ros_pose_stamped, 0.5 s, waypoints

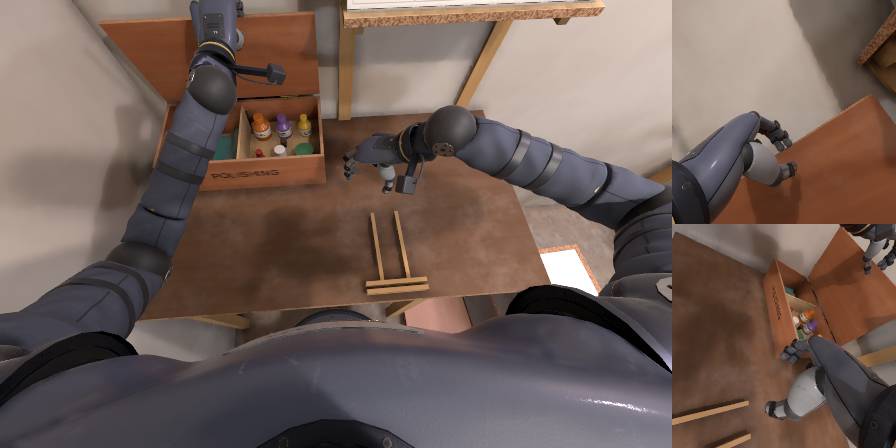R 436 -110 177, 1 0 -100, 59 81 0, 70, tips 15 5 124, 24 89 125, 6 89 125, -10 40 66, -21 39 60. L 717 131 353, 82 -3 -57, -57 2 -82, 22, tips 15 -28 124, 24 -64 125, 6 -65 125, -10 -40 66, -22 -39 59. Base. Head -6 66. Camera 108 -6 692, 41 -4 -91, -10 -100 0
right_pose: {position: {x: 0.4360, y: -0.1103, z: 0.1773}, orientation: {x: 0.308, y: 0.951, z: 0.001, w: 0.003}}
right_gripper: {position: 0.0696}
right_thumb: {thumb_x: 0.0149, thumb_y: 0.0045, thumb_z: 0.1242}
right_index: {index_x: 0.0239, index_y: 0.0890, index_z: 0.1254}
right_middle: {middle_x: 0.0063, middle_y: 0.0893, middle_z: 0.1252}
right_ring: {ring_x: -0.0101, ring_y: 0.0399, ring_z: 0.0660}
right_little: {little_x: -0.0210, little_y: 0.0387, little_z: 0.0599}
left_pose: {position: {x: 0.7165, y: 0.1306, z: 0.3534}, orientation: {x: -0.617, y: 0.636, z: -0.333, w: 0.322}}
left_gripper: {position: 0.0221}
left_thumb: {thumb_x: 0.0155, thumb_y: -0.0276, thumb_z: 0.1244}
left_index: {index_x: 0.0236, index_y: -0.0641, index_z: 0.1247}
left_middle: {middle_x: 0.0063, middle_y: -0.0653, middle_z: 0.1249}
left_ring: {ring_x: -0.0097, ring_y: -0.0401, ring_z: 0.0657}
left_little: {little_x: -0.0216, little_y: -0.0389, little_z: 0.0593}
base: {forward: 0.0000, left: 0.0000, turn_left: 0.000}
head: {pan: -0.100, tilt: 1.149}

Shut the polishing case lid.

right_pose: {position: {x: 0.4368, y: -0.1104, z: 0.1770}, orientation: {x: 0.308, y: 0.951, z: 0.001, w: 0.002}}
right_gripper: {position: 0.0698}
right_thumb: {thumb_x: 0.0150, thumb_y: 0.0045, thumb_z: 0.1243}
right_index: {index_x: 0.0239, index_y: 0.0892, index_z: 0.1254}
right_middle: {middle_x: 0.0063, middle_y: 0.0895, middle_z: 0.1252}
right_ring: {ring_x: -0.0102, ring_y: 0.0399, ring_z: 0.0658}
right_little: {little_x: -0.0207, little_y: 0.0387, little_z: 0.0600}
left_pose: {position: {x: 0.7254, y: 0.1308, z: 0.3519}, orientation: {x: -0.618, y: 0.637, z: -0.331, w: 0.321}}
left_gripper: {position: 0.0209}
left_thumb: {thumb_x: 0.0154, thumb_y: -0.0277, thumb_z: 0.1243}
left_index: {index_x: 0.0236, index_y: -0.0650, index_z: 0.1250}
left_middle: {middle_x: 0.0063, middle_y: -0.0622, middle_z: 0.1247}
left_ring: {ring_x: -0.0097, ring_y: -0.0400, ring_z: 0.0657}
left_little: {little_x: -0.0211, little_y: -0.0389, little_z: 0.0591}
base: {forward: 0.0002, left: 0.0000, turn_left: 0.000}
